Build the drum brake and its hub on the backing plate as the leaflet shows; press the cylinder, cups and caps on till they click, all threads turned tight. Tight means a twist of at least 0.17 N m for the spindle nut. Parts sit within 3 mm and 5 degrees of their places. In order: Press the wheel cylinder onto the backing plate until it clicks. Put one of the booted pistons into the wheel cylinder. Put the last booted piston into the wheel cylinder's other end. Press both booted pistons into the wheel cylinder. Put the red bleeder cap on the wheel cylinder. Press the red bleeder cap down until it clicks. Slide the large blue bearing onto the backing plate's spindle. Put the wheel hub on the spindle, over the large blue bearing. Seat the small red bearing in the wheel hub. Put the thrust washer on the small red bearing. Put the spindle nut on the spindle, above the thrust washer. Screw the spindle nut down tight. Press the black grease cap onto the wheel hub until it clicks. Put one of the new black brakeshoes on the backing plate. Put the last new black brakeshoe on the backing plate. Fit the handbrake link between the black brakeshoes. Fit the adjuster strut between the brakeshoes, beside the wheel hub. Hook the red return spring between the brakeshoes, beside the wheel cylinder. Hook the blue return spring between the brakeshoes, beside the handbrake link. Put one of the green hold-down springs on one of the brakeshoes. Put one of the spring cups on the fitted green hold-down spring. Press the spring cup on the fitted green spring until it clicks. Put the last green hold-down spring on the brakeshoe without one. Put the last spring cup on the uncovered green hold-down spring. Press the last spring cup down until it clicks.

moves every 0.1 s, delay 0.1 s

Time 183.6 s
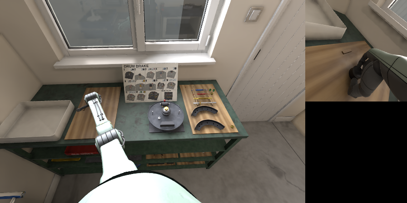C547 R390694408500600500451500587025t523525629i522587631m508552589r487548579e453627311 E486548

Rt501515496i503487495m500500497r500501497
Rt502526491i504479490m500500496r500500496
Rt502528489i504476488
Rt502524491i503477490m500500496r500500497
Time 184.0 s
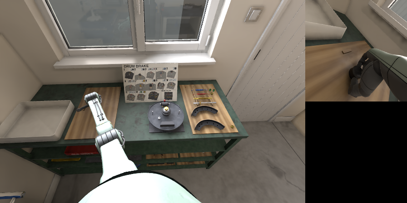C547 R390695408500600500451500587022t523527628i523585630m508552587r487549577e453627310 E486548

Rt502520494i503481493m500500496r500500497
Rt501515495i502485495m500500496r500500497
Rt501512496i502488496m500500496r500501497
Rm501500496r500501497
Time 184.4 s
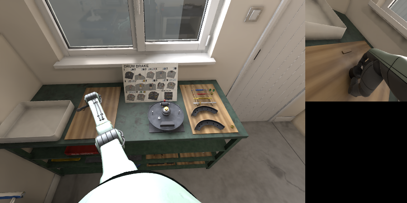C547 R390694408500600500451500587021t523528629i522585630m508552582r487548573e453627311 E486548

hold
Rm500501497r500501497
hold
hold
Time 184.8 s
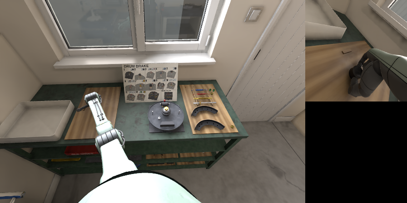C547 R390694408500600500451500587022t523527629i522585630m508553577r487550570e453627311 E486548

R500491499m500501499r499502499
R501482499
R504475499t500514496i502486495
R511473499499501500500
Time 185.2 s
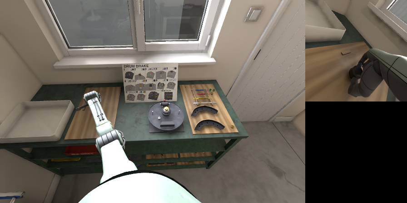C547 R390691408500600500451500587023t523527629i522585630m508554576r486552568e453628310 E486548

R524475498499504500500t501517495i503484494
R538481495500507500500t502520493i504481492
R549485493500508500500t502523491i504478490
R557486493499509500500t503526490i504476489
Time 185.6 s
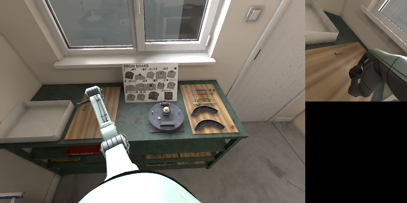C547 R400680406500600501456499590023t522528629i523585630m508554575r486552568e459635306 E486548

R561487493499510499500t503527489i504474488
R562488492499510499500
R562488492499510499500
R562488492499510499500
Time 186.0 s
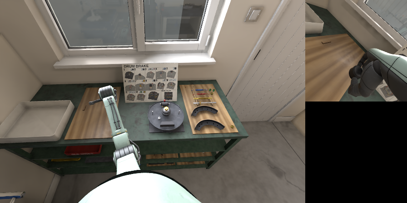C547 R425674403499600501469499595022t523528629i522585630m508554575r486552568e470644300 E486548

R562488493499510499500
R562487493499510499500
R562487493500510499500
R563488492500510499500
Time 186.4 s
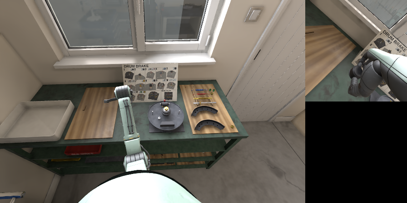C547 R452669400500600500484499599022t523528629i522585630m508554575r486552568e481649295 E486548

R562488492499510499500
R562487492499511500500
R562487493499511500500
R562488493499510499500
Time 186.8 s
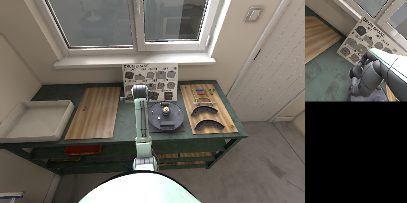C547 R479663396499600501499499600022t523528629i522585630m508554575r486552568e490652292 E486548

R562487493500510499500
R562487493500510499500
R556494493499509499500
R548504494499508499500
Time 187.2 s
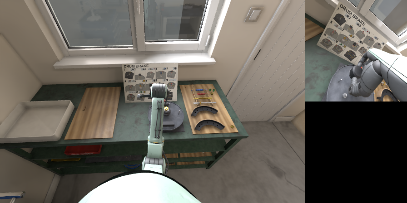C547 R507658392500600501515499599022t523528629i522585630m508554575r486552568e499651293 E486548

R532514496500506499500
R515520498
R503516499
R500507500
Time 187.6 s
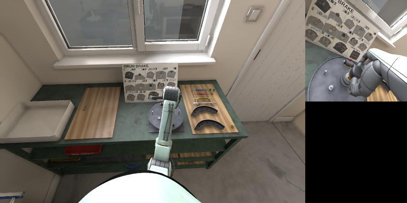C547 R521663390500600500523500597022t523528629i522585630m508554575r486552568e503653290 E486548

hold
hold
R500505500
R499511500
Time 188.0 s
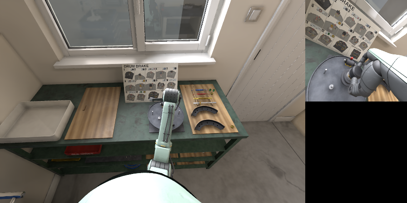C547 R521665390500600500523500597022t523528629i522585630m508554575r486552568e503653289 E486548

R499513500
R500512500
R500510500
R500507500
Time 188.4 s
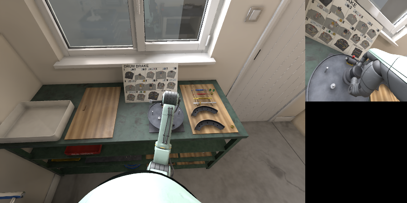C547 R521670391501600500523500597022t523528629i522585630m508554575r486552568e503654286 E486548

R500506500
R500507500
R500510499
R500513499499500500500
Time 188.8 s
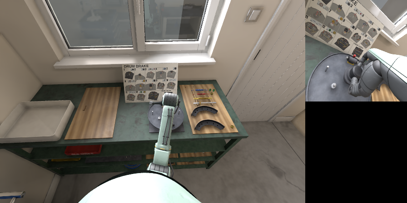C547 R521672391501600501523499597022t523528628i522585630m508554575r486552568e503655286 E486548

R500516500
R500518500
R500521500
R500523500
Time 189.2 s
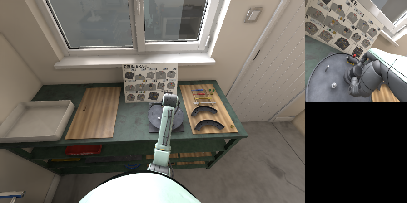C547 R521673392501600502523498597023t523527627i523585630m508554575r486552568e503655286 E486548

R500523500
R500521500
R500512500
R500502500
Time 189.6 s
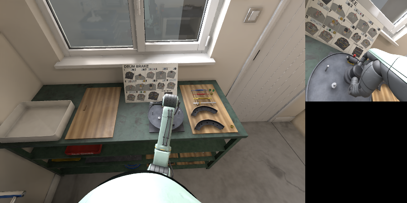C547 R522673392501600502523498597023t523528626i523585629m508554575r486552568e503655286 E486548

R499501500
hold
hold
R500500500
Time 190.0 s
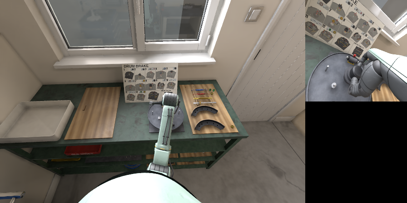C547 R521672391501600500523500597022t523528628i522585630m508554575r486552568e503655286 E486548

R500498500
hold
hold
Rt501514496i502486495
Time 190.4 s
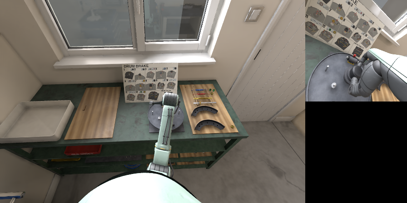C547 R521672390501600500523500597022t523528629i522585630m508554575r486552568e503655286 E486548

Rt500500499i500499500
Rt500499500i500501500
hold
Rt500499500
Ri500500499
Rt500498499i500501499
Rt500498499
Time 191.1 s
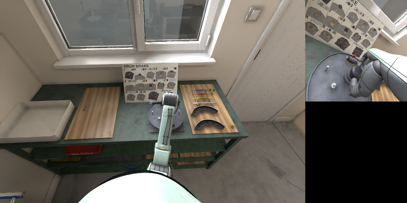C547 R521672391501600500523500597026t523525629i522587630m508554575r486552568e503655286 E486548

Ri500501500
Rt499500500
Rt500501500
Rm500500501r500499501
Rm500499506r500498505
R500496500m500498509r501497508
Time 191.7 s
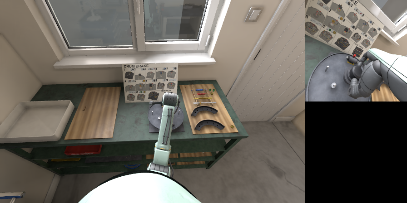C547 R521672391501600500523500597027t523524628i522588630m508554576r486552568e503655286 E486548

R500489500t499500500m500498509r501497508
R500482500m500500507r500499506
R500478500r500500503
R500479500m500501503r500500502
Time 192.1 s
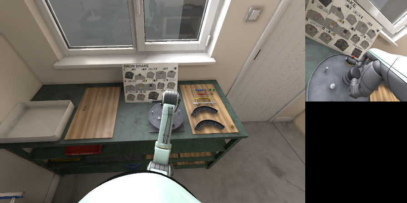C547 R521667391501600500523500597026t522525628i522588630m508552586r487548577e503654288 E486548

R500482500
R500487500m500500501r500500501
hold
hold
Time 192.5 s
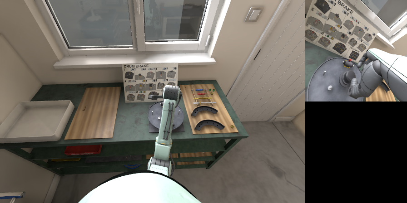C547 R521659391501600500523500597027t522525628i522588630m508553589r487548579e504652291 E486548

hold
Rt500499502i500501503m500500501
Rt501494510i500509512m499501514
Rt501481518i502523518m498515539
Rt499470517i505530514m499551555
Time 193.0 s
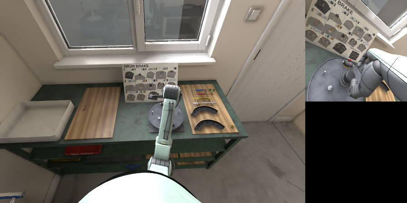C547 R521659390501600500523500597030t522523632i522592636m508552593r487549579e504652291 E486548

Rt500470508i508524505m501567542
Rt497482501i507511501m502546518
Ri504504500m502527502
hold
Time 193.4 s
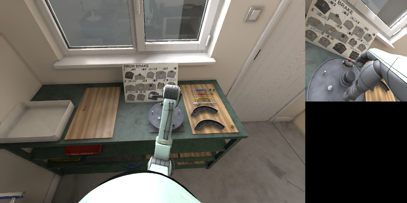C547 R521659390501600500523500597111t522489648i530624649m508614650r487549579e504652291 E486548

hold
R511498499499498500500t500503501i500494501m500493500
R524497497498495500500t500507501i500491501m500488500
R537498496498493501500t500510501i500489500m500489500
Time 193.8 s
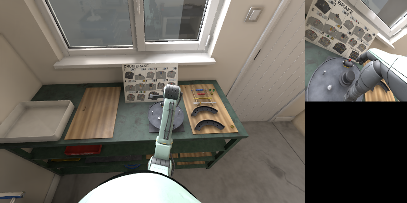C547 R523659390501600499522500598115t520488648i531623650m508623650r487549579e505651292 E486548

R547500495497491501500t500511500i500490500m500491500
R554503494497489501500t500510500i500490500m500491500
R557507493497489500500t500510500i500490500m500490500
R557512493497489500500t500510500i500490500m500489500
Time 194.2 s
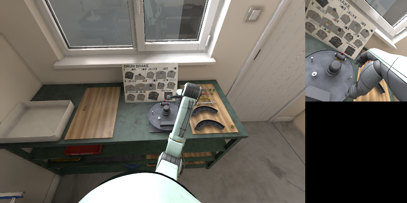C547 R542659388500600495508505600088t520501649i531609650m508608650r487549579e516648294 E486548

R556515493497489500500t500511500i500490500m500489500
R555520493497489500500t500510500i500489500m500489500
R552523494497490499500t500510500i500489500m500489500
R546525494497491499500t500510500i500489500m500489500
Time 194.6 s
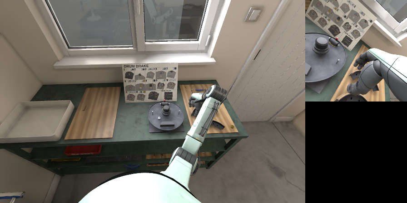C547 R567666384500600490490510599061t520514649i531595650m508594650r487549579e530641296 E486548

R539524495498492499500t500509500i500489500m500489500
R530519497499494499500t500510500i500489500m500490500
R521513497499497499500t500510500i500494500m500494500
R509507498t500510500i500495500m500496500
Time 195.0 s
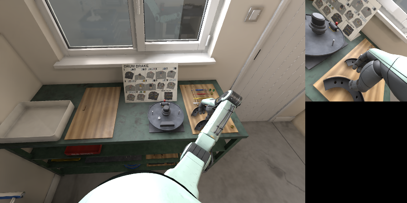C547 R585676382502599486478514597035t520526649i531581650m508580650r487549579e541634298 E486548

R502502500t501510498i499492498m500493498r500500499
Rt500500499i500498500m500498500r500500501
Rt499501500r500500501
R500501500500499500500t500508498i500497499m500497499r500500499
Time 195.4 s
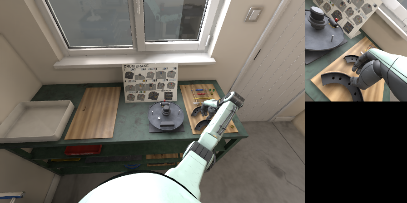C547 R588678382503599486478514596017t520537648i530573649m508574649r487549579e542633298 E486548

R498506498t500499501i500501500m500501500r500499500
R496512497t500498501i500501500m500501500r500500501
R495515497t500497502m500503501r500500501
R496514497i500501500
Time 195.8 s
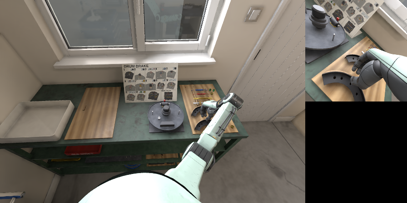C547 R587681381503599486477514596019t520537648i530575650m508574650r487548580e541634297 E486548

R498512498t500501500
R500509499
R500505499
hold
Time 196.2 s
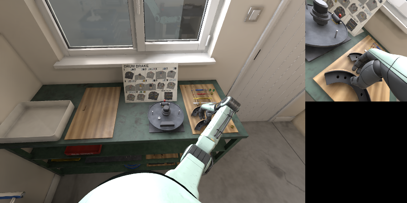C547 R586686380503599486477514596019t520537649i531576650m508576650r487548580e540636296 E486548

hold
hold
Rt500504500i500497500m500496500
Rt500506500i500496500m500495500
Ri500496500m500494500
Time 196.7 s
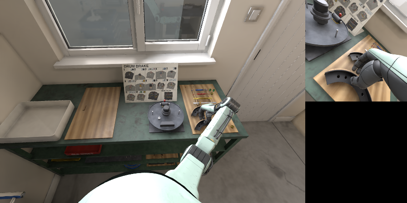C547 R586687380503599486477514596018t520538649i531575650m508575650r487548580e540636296 E486548

Rt500506500i500495500m500494500
Rt500506500i500496500m500494500
Rt500506499i500495500m500494499
Rt500507499i500495500m500499499
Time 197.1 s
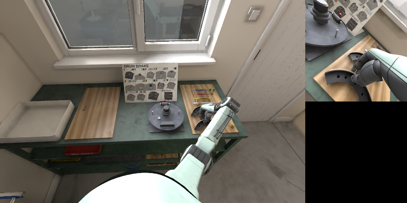C547 R586686380503599486477514596005t520544650i531569650m508567650r487548580e540636296 E486548

Rt500502499i500495500
Rt500507498i500498499m499496498r500500499
Rt501518494i498494497m499490496r500500497
Rt503528489i497489495m499487494r500500496
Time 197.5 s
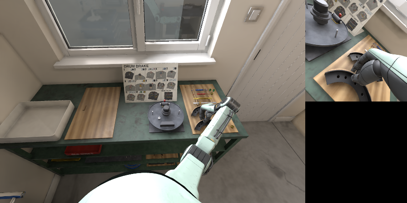C547 R586686380503599486477514596003t520544649i531566651m508567650r487548580e540636296 E486548

Rt503530487i497487494m499486493
Rr500500496
hold
Rr500500497
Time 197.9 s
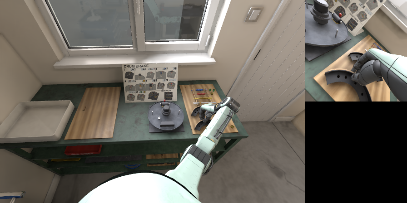C547 R586686380503599486477514596000t520547649i530566649m509566650r487548575e540636296 E486548

Rr500501497
hold
R500496500r500501497
R500488501
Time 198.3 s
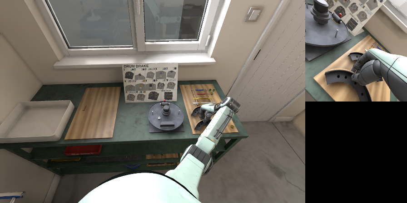C547 R586686380503599486477514596000t520547649i530566649m509566650r487549571e540636296 E486548

R500481501t503528488r500501497
R500478500
R498475501500504499500
R493471503500509499500r500501499
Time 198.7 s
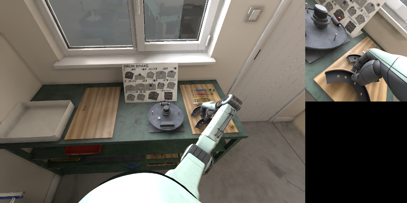C547 R586680380503599486477514596000t520547649i530566649m509566650r486550568e540635296 E486548

R486474506500516499500
R479480509500524499500
R474486511499529499500
R473488512499532499500
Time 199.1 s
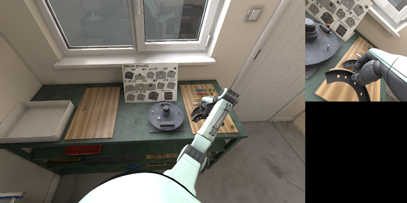C547 R580670383501599486501514599000t519547649i530566649m509566650r486551567e535639297 E486548

R472489512499533498500
R472488513499533498500
R472488512499533499500
R472488512499533499500
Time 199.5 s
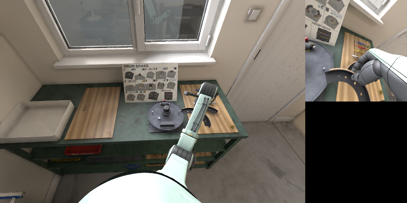C547 R568665388496599487548514586000t520547649i530566649m509566650r486551567e524642299 E486548

R472488512498532499500
R472488513498532499500
R474492512498531499500
R476497510498529499500
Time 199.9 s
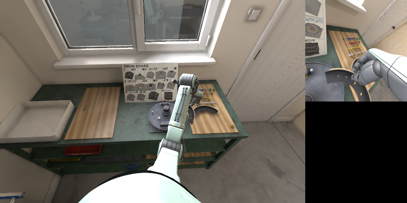C547 R556660393491599489584514553000t520547649i530566649m509566650r486551567e514639307 E486548

R482506508499522500500
R490515504499512500500
R496515501
R499507500500501501500
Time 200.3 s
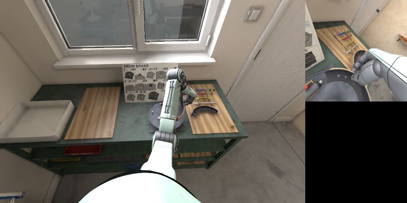C547 R548663397488599491597513522000t520547649i530566649m509566650r486551567e509635313 E486548

R500501500500500501500
hold
hold
R501503499501498503500
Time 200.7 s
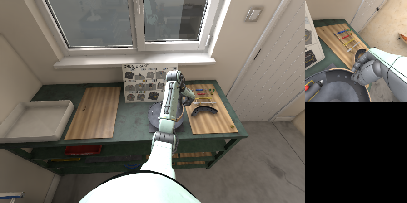C547 R547666397488599491597514521000t520547649i530566649m509566650r486551567e509635313 E486548

R502508499503497506500
R502510499503497506500
R501509500502498504500
R500510500501499502500
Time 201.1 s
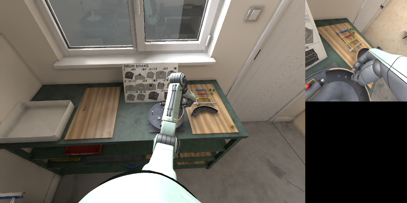C547 R548669397482598494595519525000t520547649i530566649m509566650r486551567e510637311 E486548

R500510500500500501500
R500510499500501501500
R500509499
R500508500500501500500
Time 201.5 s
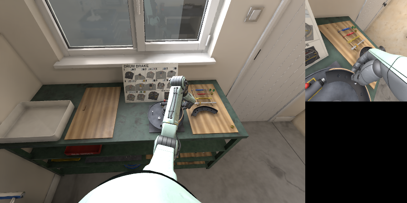C547 R548674397480598495594521526000t520547649i530566649m509566650r486551567e511638309 E486548

R500507500
R499504500
hold
hold
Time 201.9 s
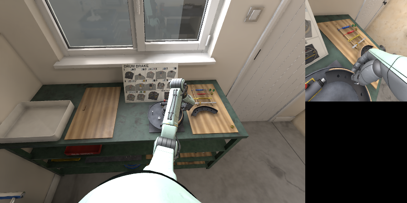C547 R548677397480598495595521525000t520547649i530566649m509566650r486551567e511639308 E486548

hold
R500500499t502515495i499494498m499493497
Rt499500500i500499500m500499500
Rt500499500i500501500m500501500
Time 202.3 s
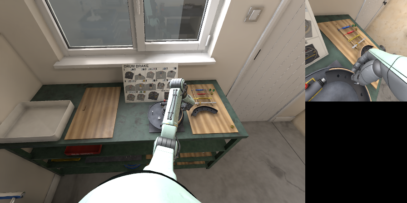C547 R548677397480598495595521525000t520546649i531566649m509566650r486551567e510639308 E486548

hold
Rt500500499i500501499m500501499
R500500500i500501500m500501500
Rt500496500i500505500m500506500r500500501
Rt500495499i500506500r500498506
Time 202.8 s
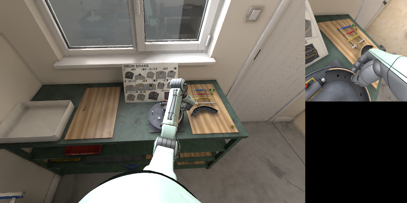C547 R548677397480598495595521525006t520543649i531569649m509568650r486551567e511639308 E486548

Rt500496500i500504500
Ri500501501r500499506
Rt500500501r500499507
Rt500501500i500499500m499500500
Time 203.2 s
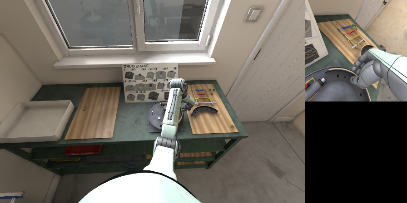C547 R548677397480598495595521525015t520539649i531574650m509573650r487549574e511639308 E486548

Rr500499504
hold
Rr500500501
R500495500t500497500i500503500m500503500
R500485500
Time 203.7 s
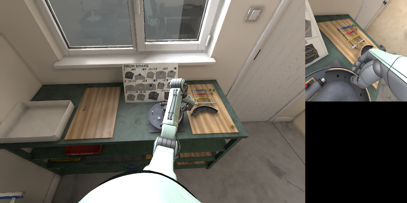C547 R548677397480598495595521525014t520540649i531572650m508573650r487548579e511639308 E486548

R499477499
R497473498
R490472493502498499500
R479474484504494498500
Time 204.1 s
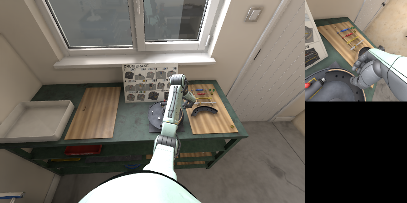C547 R547669397480598495595521525020t519537649i531575650m508576650r487548580e511637310 E486548

R470479476505492498500
R464484472505491498500
R461488470506490498500
R457490467507489498500
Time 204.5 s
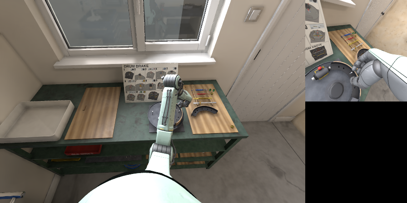C547 R536659388484599501592515536020t519537649i531575650m508576650r487548580e505645302 E486548

R454489464507488498500
R452489463507487499500
R451491463507487500500
R449494463506486500500
